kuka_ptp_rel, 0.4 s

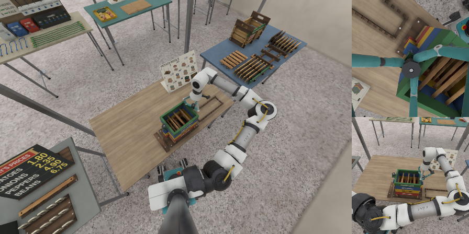R joints 120 58 -109 97 -76 91 99, 519 -276 250, 0 0 -100, -47 88 1, 26, tips 0 -18 166, 20 1 166, -12 16 166. Torso joints 309. Base. Camera 97 -28 1053, 42 -11 -90, -26 -97 -1

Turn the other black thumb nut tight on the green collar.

PTP_REL {A1 -0.01, A2 -0.07, A3 0.01, A4 -0.02, A5 0.01, A6 0.01, A7 0.05}
GRIP(28.0)
SET_thumb({thumb_x 0.0, thumb_y -11.7, thumb_z 5.6})
SET_index({index_x 20.7, index_y -9.5, index_z 7.1})
SET_middle({middle_x -4.4, middle_y 21.9, middle_z 7.3})
